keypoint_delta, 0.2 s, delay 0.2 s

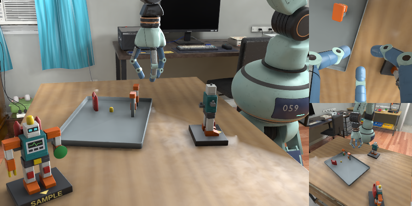R -11 259 952, 1 100 -1, 96 -1 -28, 38, tips 0 -27 146, 23 14 147, -23 14 146. Base. Camera 423, 0 35 94, 100 -1 0

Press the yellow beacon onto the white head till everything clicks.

R418537549501500511493501492t500501500i500500500m500500500 B500500500
